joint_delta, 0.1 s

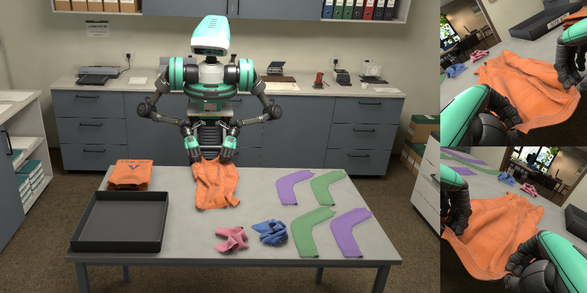R joints -7 39 -35 130 0 -51 50, 365 -68 30, 16 27 -95, 96 16 21, 5, tips 15 37 125, 21 56 125, 4 56 125, -12 56 122, -28 59 109. L joints -4 39 -38 130 -2 -51 52, 363 57 32, 16 -28 -95, -96 17 -22, 5, tips 15 -37 124, 21 -56 125, 4 -57 126, -13 -57 122, -28 -58 109. Torso joints 317. Base. Camera 2212 -76 1012, -90 6 -44, 5 100 3

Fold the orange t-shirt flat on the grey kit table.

R497502501503499499501506t500497500i500504501m500504500r500504500l501504500 L498500500503498499501505t500503500i500496501m500496500r501496500l500496500 B500500500
